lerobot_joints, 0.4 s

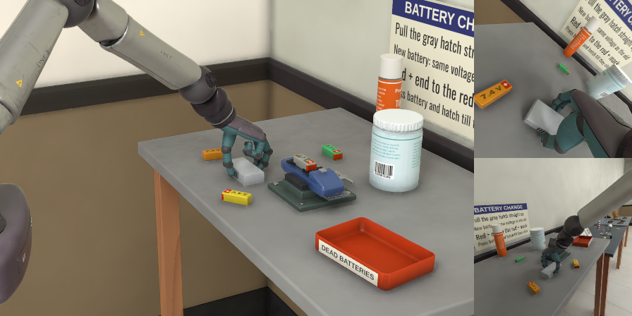R joints -54 57 -18 72 -11 20 41, 574 444 989, 0 0 -100, 96 29 0, 48, tips 15 16 124, 23 79 125, 6 79 125, -11 43 56, -22 42 51. Torso joints 798. Base. Camera 302 -1090 1633, 15 92 -37, 99 -17 -1
{"j1.pos": -54.1, "j2.pos": 57.0, "j3.pos": -17.5, "j4.pos": 71.8, "j5.pos": -11.0, "j6.pos": 20.2, "j7.pos": 41.3, "grip.pos": 50, "thumb_x.pos": 15.1, "thumb_y.pos": 16.1, "thumb_z.pos": 124.2, "index_x.pos": 23.3, "index_y.pos": 78.6, "index_z.pos": 125.3, "middle_x.pos": 6.1, "middle_y.pos": 78.7, "middle_z.pos": 125.5, "ring_x.pos": -10.5, "ring_y.pos": 43.2, "ring_z.pos": 55.6, "little_x.pos": -22.2, "little_y.pos": 42.1, "little_z.pos": 50.8, "t1.pos": 798.3, "forward.pos": 0.0, "left.pos": 0.0, "turn_left.pos": 0.0}

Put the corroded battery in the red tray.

{"j1.pos": -54.1, "j2.pos": 57.1, "j3.pos": -17.5, "j4.pos": 71.8, "j5.pos": -11.0, "j6.pos": 20.2, "j7.pos": 41.3, "grip.pos": 61, "thumb_x.pos": 15.0, "thumb_y.pos": 10.0, "thumb_z.pos": 124.3, "index_x.pos": 23.4, "index_y.pos": 83.2, "index_z.pos": 125.4, "middle_x.pos": 6.2, "middle_y.pos": 83.2, "middle_z.pos": 125.5, "ring_x.pos": -10.5, "ring_y.pos": 40.8, "ring_z.pos": 63.2, "little_x.pos": -21.8, "little_y.pos": 39.6, "little_z.pos": 55.0, "t1.pos": 798.3, "forward.pos": 0.0, "left.pos": 0.0, "turn_left.pos": 0.0}
